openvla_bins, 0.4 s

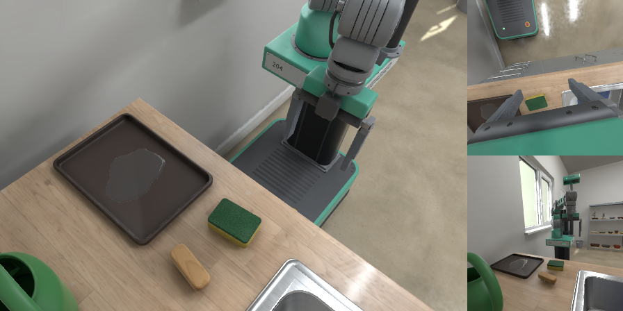R 156 -17 742, -13 68 72, 81 50 -32, 110. Camera 748, 6 -61 -79

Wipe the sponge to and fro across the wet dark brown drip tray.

70 166 127 114 115 127 255
